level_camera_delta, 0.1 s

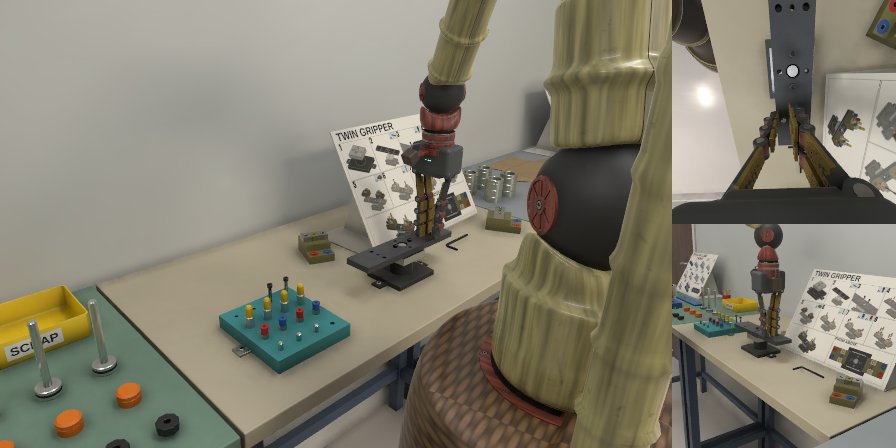R 201 410 984, 0 100 0, -68 0 73, 17. Camera 504, 0 38 93, 100 -1 0

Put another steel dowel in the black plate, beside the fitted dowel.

R499488499
